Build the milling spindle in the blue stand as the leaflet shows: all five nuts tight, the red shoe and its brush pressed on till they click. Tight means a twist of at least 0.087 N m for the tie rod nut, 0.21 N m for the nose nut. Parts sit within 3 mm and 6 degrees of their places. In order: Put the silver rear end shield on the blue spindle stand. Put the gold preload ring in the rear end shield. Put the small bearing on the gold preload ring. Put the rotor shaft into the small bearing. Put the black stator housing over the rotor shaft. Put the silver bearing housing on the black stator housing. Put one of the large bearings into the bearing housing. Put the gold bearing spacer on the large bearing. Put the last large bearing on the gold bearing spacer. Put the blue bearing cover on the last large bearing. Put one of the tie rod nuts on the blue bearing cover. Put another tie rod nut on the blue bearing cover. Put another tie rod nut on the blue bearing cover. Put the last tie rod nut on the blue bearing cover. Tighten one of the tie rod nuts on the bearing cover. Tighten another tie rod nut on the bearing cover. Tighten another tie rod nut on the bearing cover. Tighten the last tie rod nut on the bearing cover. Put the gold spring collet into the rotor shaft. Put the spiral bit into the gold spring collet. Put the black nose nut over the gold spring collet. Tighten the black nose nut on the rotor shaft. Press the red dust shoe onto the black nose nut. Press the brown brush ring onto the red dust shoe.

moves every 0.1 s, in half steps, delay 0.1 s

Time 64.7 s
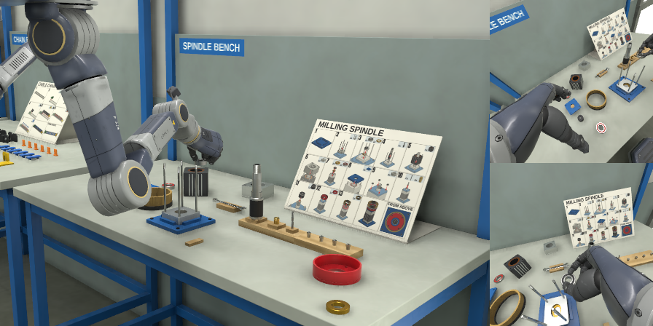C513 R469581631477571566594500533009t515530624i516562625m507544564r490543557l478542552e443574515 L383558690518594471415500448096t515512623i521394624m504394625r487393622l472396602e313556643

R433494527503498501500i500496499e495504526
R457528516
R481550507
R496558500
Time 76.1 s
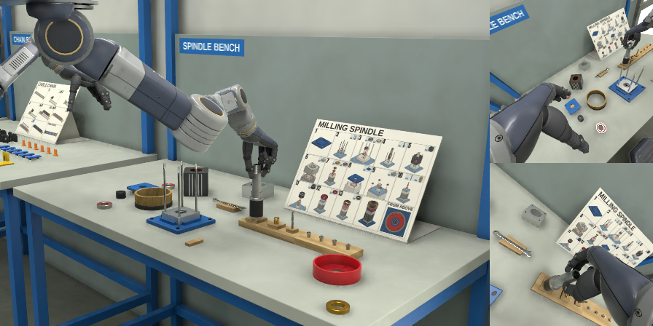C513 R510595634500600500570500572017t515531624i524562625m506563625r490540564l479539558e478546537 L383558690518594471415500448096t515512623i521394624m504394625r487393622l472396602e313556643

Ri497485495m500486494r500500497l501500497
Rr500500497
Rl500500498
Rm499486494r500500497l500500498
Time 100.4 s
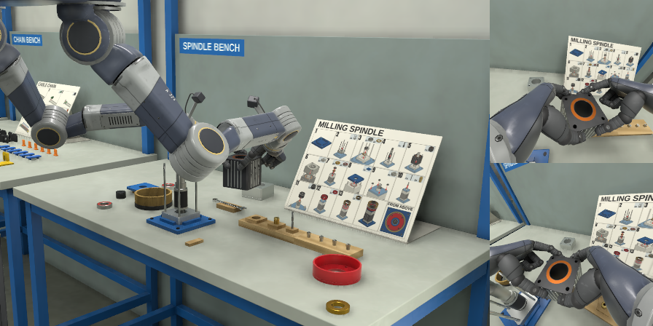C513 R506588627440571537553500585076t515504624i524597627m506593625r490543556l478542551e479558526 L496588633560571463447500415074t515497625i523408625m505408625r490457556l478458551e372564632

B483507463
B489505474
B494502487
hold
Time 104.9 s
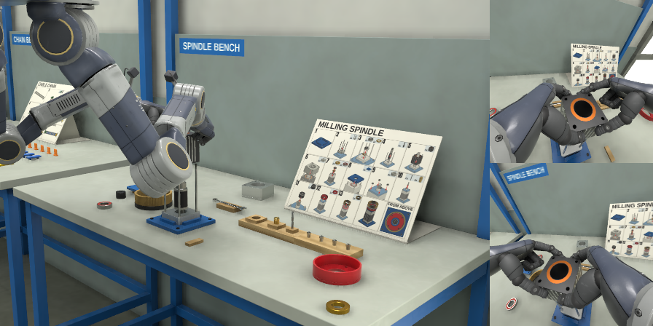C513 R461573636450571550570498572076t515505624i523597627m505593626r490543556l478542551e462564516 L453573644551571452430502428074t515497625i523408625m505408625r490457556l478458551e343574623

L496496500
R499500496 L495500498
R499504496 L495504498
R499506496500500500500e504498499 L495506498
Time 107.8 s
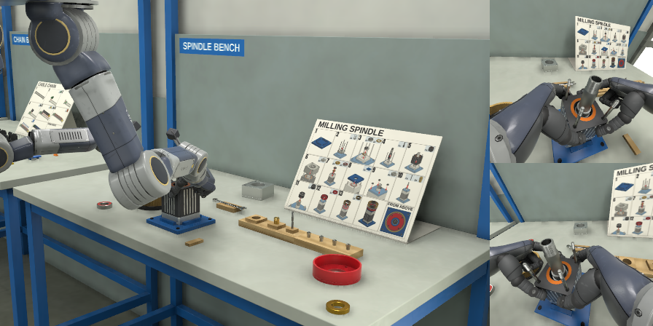C513 R462609636450571550570498572083t515500624i523601626m505595626r490543556l478542551e452570514 L453609644552571452431501428080t514500625i523405625m505405625r490457556l478458551e340578610

Rt500485498i500503499m501511500r500498504l500499504 Lt500512499i500493500m500489500r500502504l500500503
Rt500485498i500504499l500499503 Lt501512498m501490500l500501503
Rt500490498i500505498r500498507l501498506 Li500493499r500502507l501502506
Ri501504498l500499503 Lr500500504l500501503
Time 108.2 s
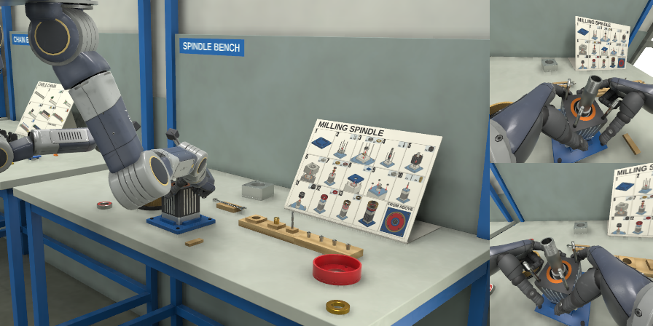C513 R461609636450571550569498572096t515487622i523605625m506606626r490541560l478540554e452570514 L453609644552571452431501428096t515512623i523397625m506394626r490459560l478460555e340578610

Rt500501500i500502499r500500504l500500503 Lt500501500r500500504l500500503
Rr500500502l500500502 Ll500500502
Ri500499501r500500502 Lr500500502
Rr500500502l501500502 Lr500500502
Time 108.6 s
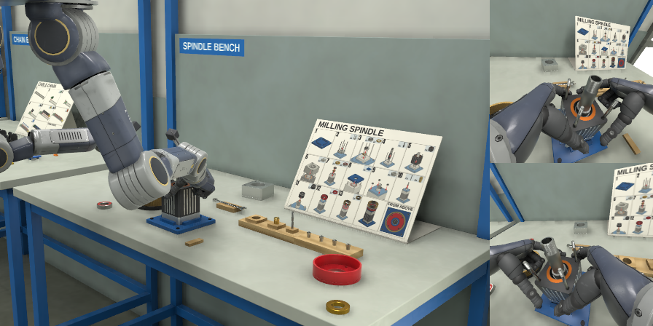C513 R461609636450571550570498572096t515488623i523607624m506606626r490541564l478539558e452570514 L453609644552571452431501428096t515513623i523396625m506394626r490459564l478460558e340578611

Ll500500501
Rl500500501 Lr500501501
Lr500501501
Ll501501501
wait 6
L499498498
hold
L499500498
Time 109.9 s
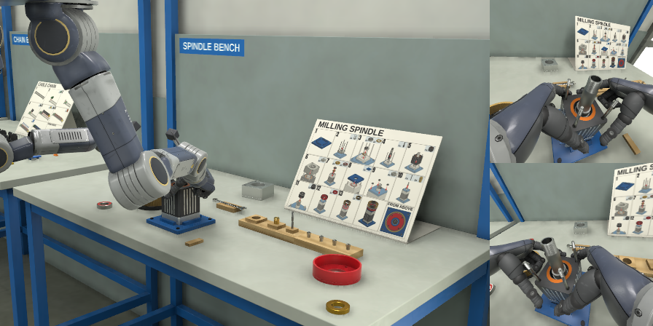C513 R461609636450571550570498572096t515488623i524606624m506606626r490541566l478539559e452570514 L453609644552571452431501428096t515513623i523396625m506394626r490460566l479461560e340578611

hold
hold
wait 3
R502482495 L493480503
R509462490e514490491 L488462507
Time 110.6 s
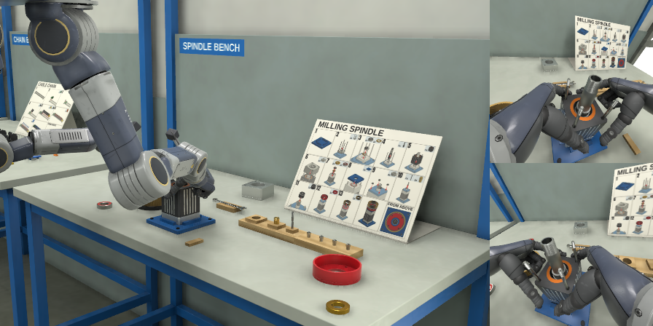C513 R461609636450571550570498572096t515488623i524606624m506606626r490541566l478539559e452570514 L453609644552571452431501428096t515513623i523396625m506394626r490460566l479461560e340578611

R511448485 L485450510
R511442483 L483444513
R513436484 L484436515
R514434486 L484432515e497494527
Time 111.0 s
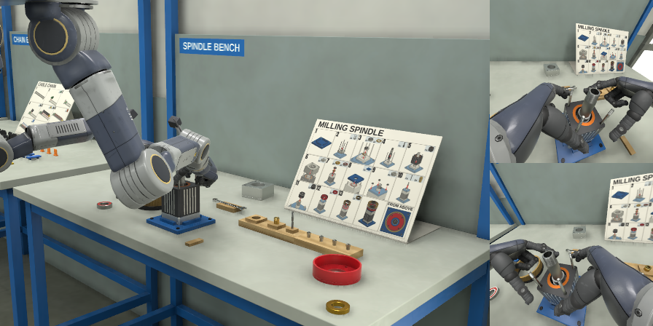C513 R464599633450571550570498572096t515488623i524606624m506606626r490541566l478539559e454568511 L450599646552571452431502428096t515513623i523396625m506394626r490460566l479461560e340577611

R510442488 L486442509e497494527
R505458492 L489460506
R502478495 L494480502
L496492501
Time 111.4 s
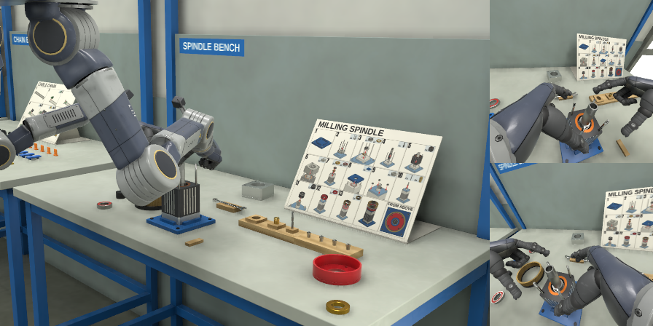C513 R467587631451571550570498572096t515488623i524606624m506606626r490541566l478539559e458566510 L448587649552571452431502428096t515513623i523396625m506394626r490460566l479461560e340576615

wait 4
R499498498
hold
hold
hold
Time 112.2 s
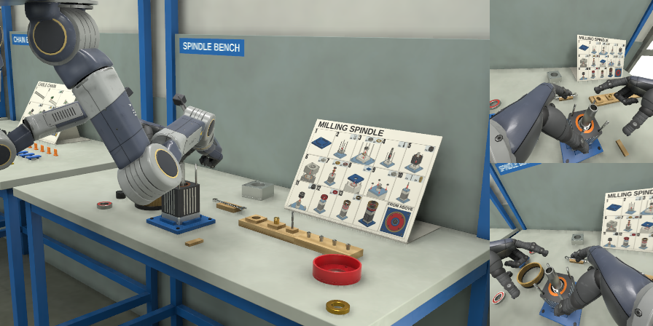C513 R467587631450571550570498572096t515488623i524606624m506606626r490541566l478539559e458566510 L448587649552571452431501428096t515513623i523396625m506394626r490460566l479461560e340576615

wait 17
R511490479499498496500e514488486
R526478456495494493500
R542468435492492490500
R548464424489492489500 L499498496
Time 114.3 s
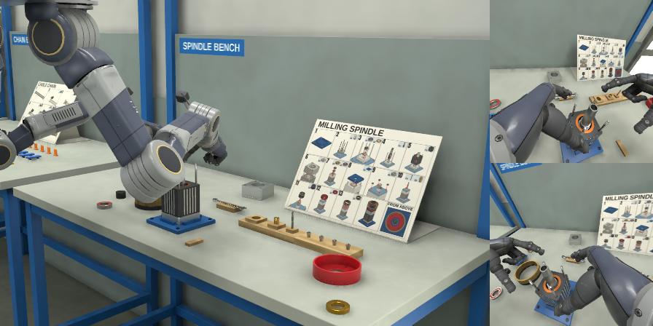C513 R472583622452575546567497574096t515488623i524606624m506606626r490541566l478539559e461562504 L448587649552571452431501428096t515513623i523396625m506394626r490460566l479461560e340577615

R553462420489490487500
R553460420489490487500e524456450
R553458418489490487500e522454451
R553458418489490487500e517456455
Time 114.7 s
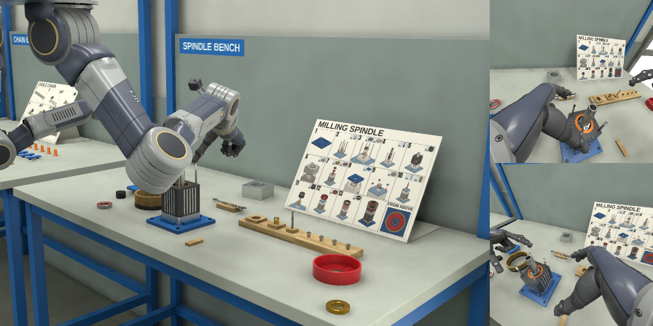C513 R484575604457583536562497579096t515488623i524606624m506606626r490541566l478539559e465554493 L448586649552571452431501428096t515513623i523396625m506394626r490460566l479461560e340576615

R553460418491488488500e514456458
R555460418491488488500
R555460418489490487500
R553460420489490487500
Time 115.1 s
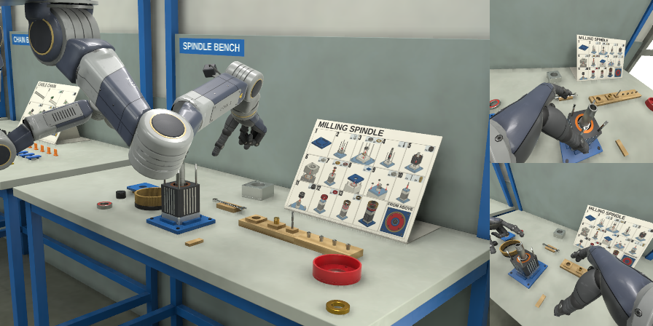C513 R497566586463589527555498584096t515488623i524606624m506606626r490541566l478539559e467545484 L448587649552571452431501428096t515513623i523396625m506394626r490460566l479461560e340576615

R550462423489490487500
R546466429489492489500e508460476
R535472444492494490500e508464480
R524480461495496493500
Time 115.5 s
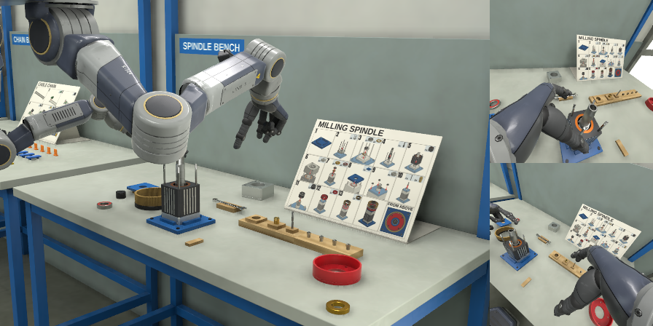C513 R508559570469593518549499587096t515488623i524606624m506606626r490541566l478539559e468537478 L448586649552571452431502428096t515513623i523396625m506394626r490460566l479461560e340576615

R509490479
hold
hold
hold
hold
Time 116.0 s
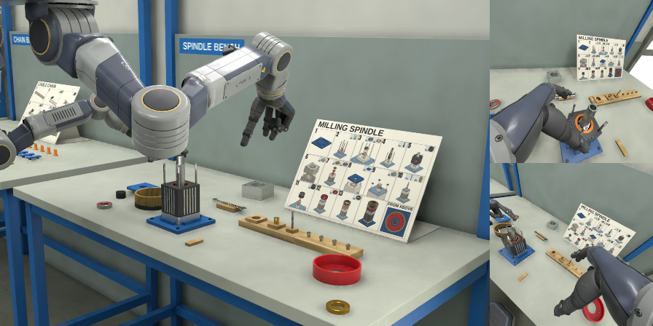C513 R509558568470594517549500587096t515488623i524606624m506606626r490541566l478539559e468536478 L448587649552571452431501428096t515513623i523396625m506394626r490460566l479461560e340576615

hold
L497484499
L498466501
L498454501
L496454500
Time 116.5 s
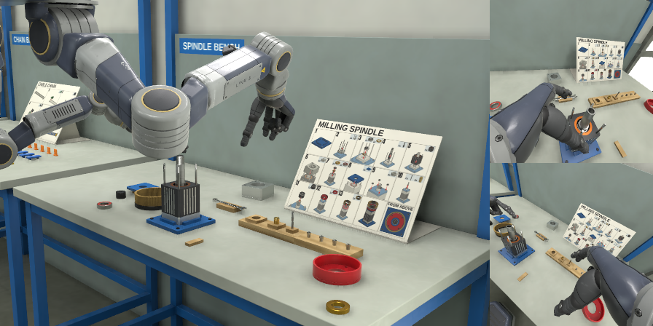C513 R509558568470594517549500587096t515488623i524606624m506606626r490541566l478539559e468536478 L448581649551571452431501428096t515513623i523396625m506394626r490460566l479461560e340576618

L496460500
L497470499
L497482499
hold
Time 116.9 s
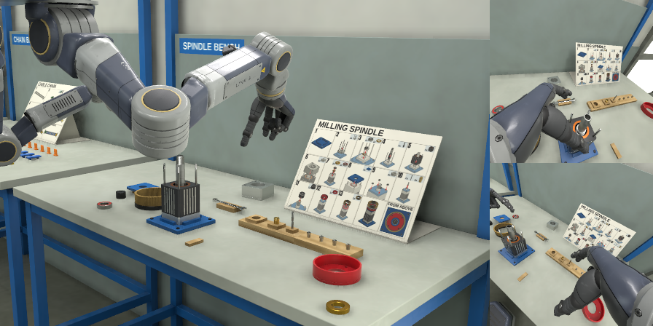C513 R509558568470594517549500587096t515488623i524606624m506606626r490541566l478539559e468536478 L448574649551571452431501428096t515513623i523396625m506394626r490460566l479461560e341575621

hold
hold
hold
hold
L496500501
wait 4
Lr500500502
Li499499500m499500500r500503514l501502508
Li498499499m498500500r498485543l500496531
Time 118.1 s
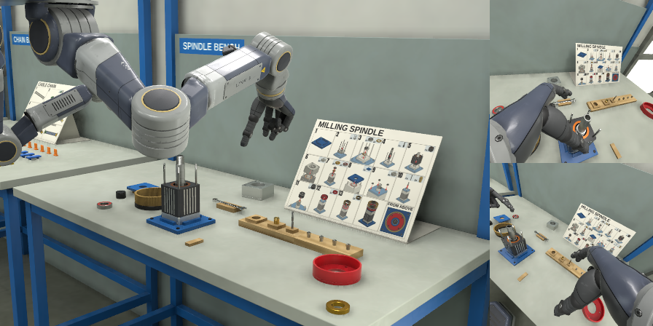C513 R509558568470594517549500587096t515488623i524606624m506606626r490541566l478539559e468536478 L448574649552571452431501428096t515513623i523396625m506394626r490460568l479461560e341575621

Lr496451553l496469547
Lr497438539l493441536
Lr499449513l494443513
hold
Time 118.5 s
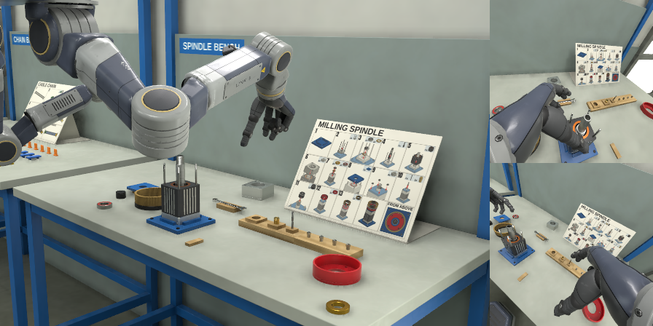C513 R509558568470594517549500587096t515488623i524606624m506606626r490541566l478539559e468536478 L448574649551571452431501428096t515513623i521395624m504394626r487420623l477434608e341575621

Lr501489498l499487495
Ll499494497
B506496500
Lr500499500l500497499 B515489500
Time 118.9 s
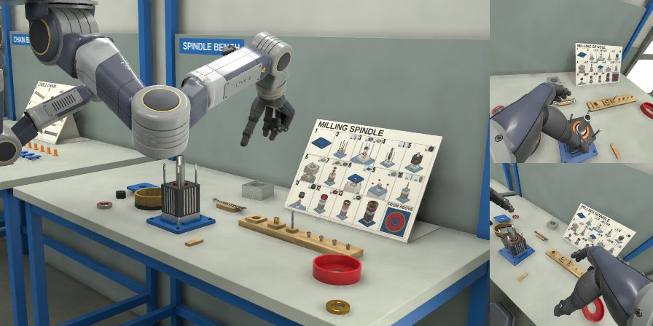C513 R509558568470594517549500587096t515488623i524606624m506606626r490541566l478539559e468536478 L448574649552571452431501428096t515512623i521395624m504394626r488394622l472399604e341575621

Ll500499500 B525481500
Ll500499500 B534474500
Ll500499500 B542468500
B547464500
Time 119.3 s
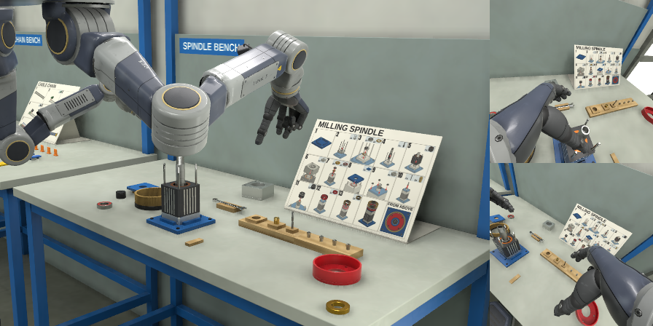C513 R520558570471594517549499587096t515488623i524606624m506606626r490541566l478539559e480536480 L459574651552570452431502428096t515513623i521395624m504394626r488393622l472396603e353575623

B549463499
B549463499
B547465500
B542468500
